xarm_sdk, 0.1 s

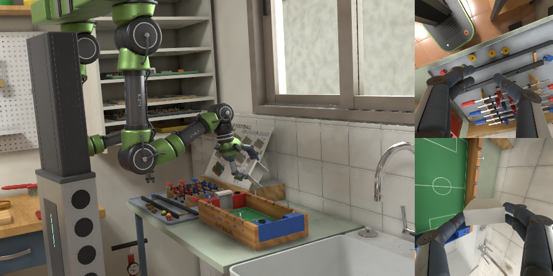R 476 -265 242, 70 -4 -71, 71 12 69, 64, tips 0 -40 145, 12 41 146, -12 41 146. L 349 243 157, 0 0 -100, 58 82 0, 33, tips 0 26 145, 12 -24 147, -12 -24 146. Base. Camera -653 -1521 589, 60 79 -13, 79 -61 -7
right.set_servo_cartesian([476.0, -265.2, 242.2, 136.0, 6.3, 93.1])
right.set_gripper_position(431)
right.move_thumb(0.0, -39.9, 144.9)
right.move_index(11.5, 41.2, 146.4)
right.move_middle(-11.5, 41.2, 146.4)
left.set_servo_cartesian([348.7, 242.8, 156.5, 179.9, 0.2, 144.8])
left.set_gripper_position(220)
left.move_thumb(0.0, 25.6, 145.3)
left.move_index(11.5, -24.2, 146.5)
left.move_middle(-11.5, -24.1, 146.4)
base.move(0.0, 0.0, 0.0)

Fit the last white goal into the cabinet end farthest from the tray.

right.set_servo_cartesian([472.4, -288.5, 242.7, 134.9, -3.9, 76.9])
right.set_gripper_position(332)
right.move_thumb(0.0, -17.5, 140.1)
right.move_index(11.5, 22.1, 143.4)
right.move_middle(-11.5, 22.1, 143.4)
left.set_servo_cartesian([349.0, 243.0, 156.4, 179.9, 0.2, 144.8])
left.set_gripper_position(224)
left.move_thumb(0.0, 25.9, 145.4)
left.move_index(11.5, -24.6, 146.6)
left.move_middle(-11.5, -24.3, 146.6)
base.move(-0.1, -0.1, 0.0)
